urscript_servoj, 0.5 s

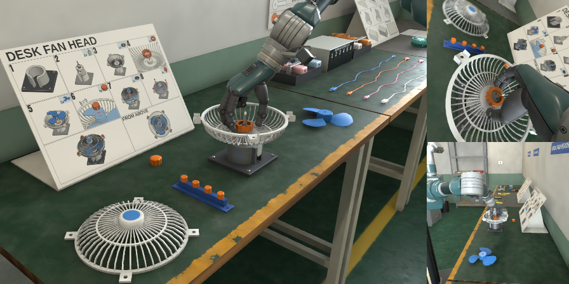R joints 110 51 -124 126 58 -42 54, 464 -73 97, -1 -1 -100, 80 60 -1, 50, tips 15 14 124, 23 79 126, 6 79 125, -10 40 66, -21 39 59. Torso joints 629. Base. Camera 252 803 478, 28 -86 -43, -95 -32 2
servoj([1.9204, 0.8820, -2.1725, 2.2062, 1.0038, -0.7251, 0.9480])
rq_move(122)
set_thumb([0.015, 0.014, 0.124])
set_index([0.023, 0.079, 0.126])
set_middle([0.006, 0.079, 0.125])
set_ring([-0.010, 0.040, 0.066])
set_little([-0.021, 0.039, 0.059])
set_torso([0.629])
set_base([0.000, 0.000, 0.0000])

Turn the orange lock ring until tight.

servoj([1.8842, 0.9081, -2.1354, 2.0234, 1.7618, -0.5789, -0.2487])
rq_move(121)
set_middle([0.006, 0.080, 0.125])
set_base([0.000, 0.000, 0.0002])
